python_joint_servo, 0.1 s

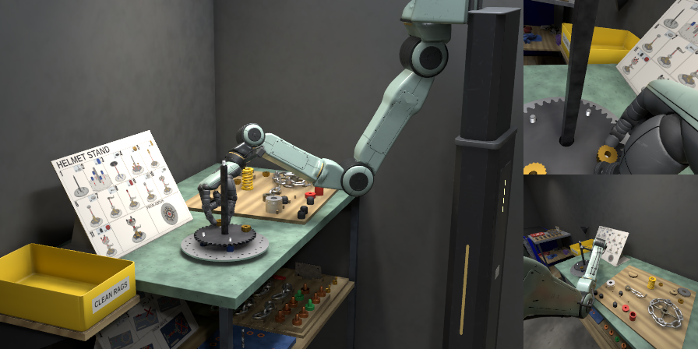R joints -38 23 97 25 -84 -2, 487 475 65, -25 24 -94, 62 78 4, 8, tips 19 37 148, 21 75 149, 8 53 76, -13 51 68. Torso joints 627. Camera -606 2164 763, 47 -84 -27, -87 -49 0
arm.servo_j([-0.661, 0.403, 1.690, 0.430, -1.461, -0.034])
arm.gripper.move(0.008)
arm.move_thumb(0.019, 0.037, 0.148)
arm.move_index(0.021, 0.075, 0.149)
arm.move_middle(0.008, 0.053, 0.076)
arm.move_ring(-0.013, 0.051, 0.068)
torso.move(0.627)

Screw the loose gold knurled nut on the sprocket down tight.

arm.servo_j([-0.741, 0.328, 1.807, 0.177, -1.400, 0.303])
arm.gripper.move(0.000)
arm.move_thumb(0.023, 0.060, 0.141)
arm.move_index(0.025, 0.056, 0.142)
arm.move_middle(0.008, 0.054, 0.076)
